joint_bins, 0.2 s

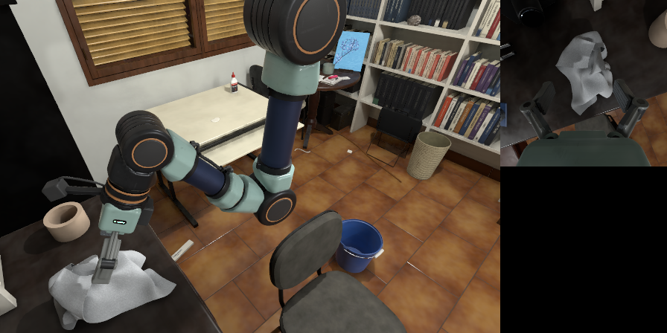R joints 11 -1 143 0 -111 -168, 359 -69 1298, 50 -9 -86, -36 -93 -11, 96. Torso joints 594. Base. Camera 336 315 1719, -49 -61 -62, -77 63 -1

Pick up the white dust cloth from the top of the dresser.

128 128 121 128 135 128 255 128 128 128 128
